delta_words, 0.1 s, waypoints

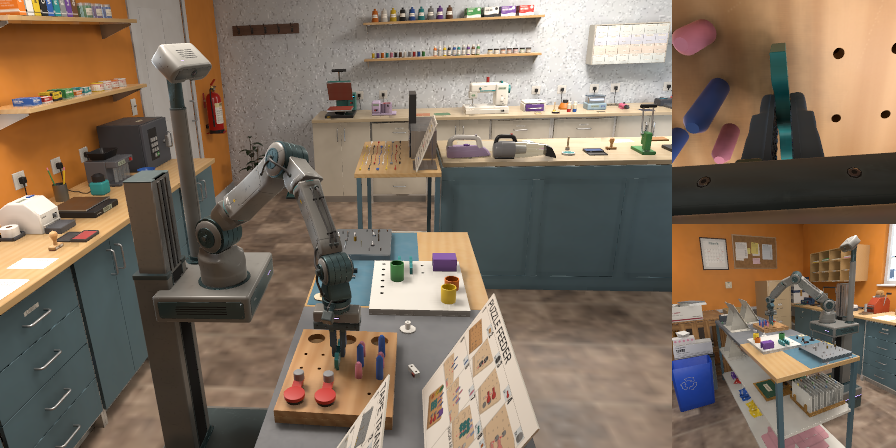R -24 745 1138, 0 100 1, -99 -1 14, 9. Base. Camera 814, -1 34 94, 100 4 0

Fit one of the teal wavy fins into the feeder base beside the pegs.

R down 11 near 1 tipaway 0 close 3 B500500500
